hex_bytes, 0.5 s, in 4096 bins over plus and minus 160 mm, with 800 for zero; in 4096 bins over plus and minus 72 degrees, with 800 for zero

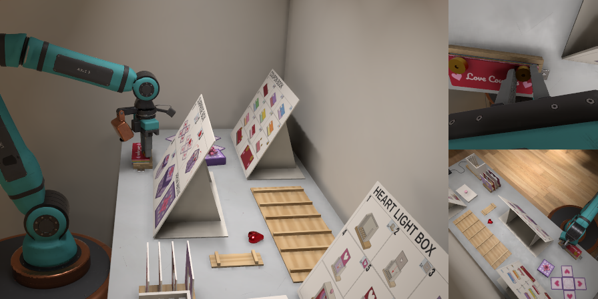R -235 679 1724, 0 100 0, 48 0 -88, 24. Base. Camera 727, 1 36 93, 100 -3 0

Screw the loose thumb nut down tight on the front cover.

8098008018017FF75CA5B800800800
